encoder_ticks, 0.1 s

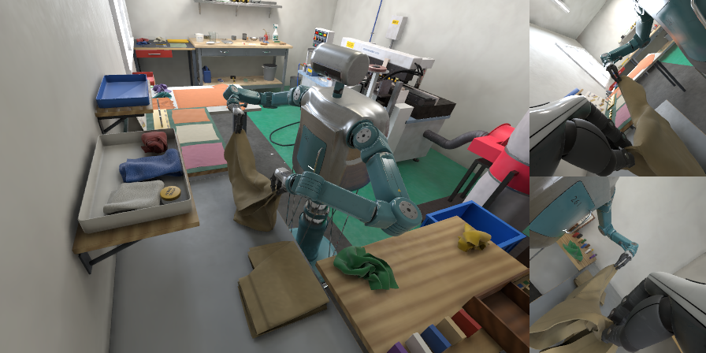R joints 20 65 -3 108 126 -76 -72, 392 -274 279, 17 43 -88, -3 90 44, 0, tips 15 36 125, 21 50 126, 4 51 126. L joints 41 67 -29 116 120 -64 -53, 395 208 279, 8 -36 -93, -9 93 -37, 0, tips 16 -34 125, 22 -49 125, 4 -48 126. Torso joints 348. Base. Camera 747 833 860, -35 -73 -59, -92 38 7
2275,2790,2011,3279,3479,1181,1229,0,15,36,125,21,50,126,4,51,126,2510,2812,1720,3363,3409,1316,1441,0,16,-34,125,22,-49,125,4,-48,126,348,0,0,2048

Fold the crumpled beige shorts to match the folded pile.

2226,2796,2027,3301,3469,1200,1229,0,19,72,108,19,26,113,5,38,119,2481,2828,1715,3383,3396,1337,1442,0,19,-71,108,18,-26,114,5,-35,119,348,0,0,2048
